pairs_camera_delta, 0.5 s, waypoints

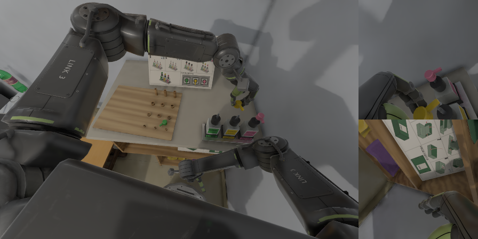R 135 310 681, 44 83 35, 29 -50 82, 96, tips 15 -12 123, 21 106 124, 4 106 125, -13 107 122, -28 104 102. L 225 -64 502, 0 57 82, -99 10 -7, 18, tips 15 -31 124, 24 -64 125, 7 -63 125, -10 -42 56, -22 -41 51. Base. Head 16 56. Camera 1426, 0 -55 -83

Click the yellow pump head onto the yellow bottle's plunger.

R: position x=+0 y=+0 z=+0 thumb thumb_x=+0 thumb_y=+0 thumb_z=+0 index index_x=+0 index_y=+0 index_z=+0 ring ring_x=+0 ring_y=+0 ring_z=+0 | L: position x=+27 y=+15 z=+6 rotation rx=+0.2 ry=+12.5 rz=+17.5 grip=-15 thumb thumb_x=+2 thumb_y=-19 thumb_z=-7 index index_x=-2 index_y=+11 index_z=-3 middle middle_x=+0 middle_y=+10 middle_z=-4 ring ring_x=+0 ring_y=-1 ring_z=-1 little little_x=+1 little_y=+1 little_z=+1 | base forward=+0 left=+0 turn_left=+0.0 | head pan=+0.1 tilt=+0.0
